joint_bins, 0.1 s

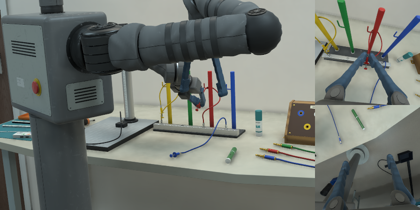R joints 96 56 -79 133 -119 123 -156, 365 -215 257, 0 0 -100, 20 -98 0, 124. L joints 87 19 -108 105 76 -120 159, 616 101 133, 72 35 -60, 43 -90 0, 6. Camera -605 -1347 559, 57 79 -22, 81 -59 -6

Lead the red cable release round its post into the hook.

128 128 128 128 128 128 128 255 125 130 126 125 118 133 126 0
